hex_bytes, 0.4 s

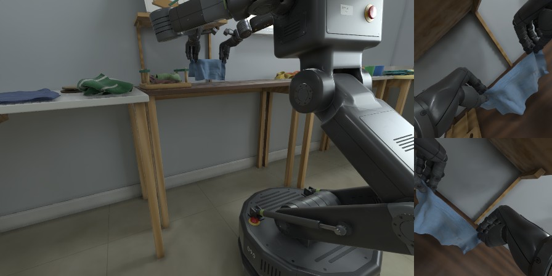R 96 -70 1299, -21 93 30, -53 -37 77, 0, tips 14 39 124, 23 49 125, 4 48 126, -12 48 122, -27 49 109. L -62 -70 1227, -5 93 37, 14 37 -92, 0, tips 15 -38 125, 21 -52 126, 5 -51 126, -13 -47 122, -28 -49 109. Base. Camera 848, -1 32 95, 100 3 0

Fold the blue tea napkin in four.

8266E28477E77FE802FFF80080080080080080080080080080080080080080080084392285F8197FB801FFC800800800800800800800800800800800800800800800800800800
